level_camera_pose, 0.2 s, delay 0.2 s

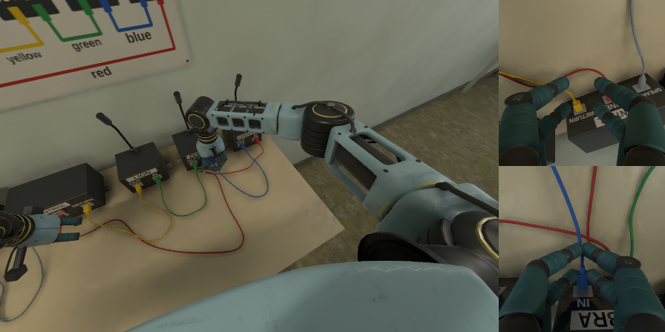R -123 536 381, 0 100 -4, -88 -2 -47, 0, tips 19 -5 131, 19 6 131, -19 13 131, -19 -11 131. L -487 493 134, -24 94 24, -97 -20 -17, 28, tips 19 22 131, 19 -22 131, -19 -22 131, -19 22 131. Base. Head -17 55. Camera 581, 0 82 57, 100 0 0
R469634345500600496412498453000t500500500i500500500m500500500r500500500 L378623284476594524403480483028t500500500i500500500m500500500r500500500 B500500500 E500500

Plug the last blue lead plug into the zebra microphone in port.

R468634348500600497412498453000t500530478i500460465m500459468r500541468
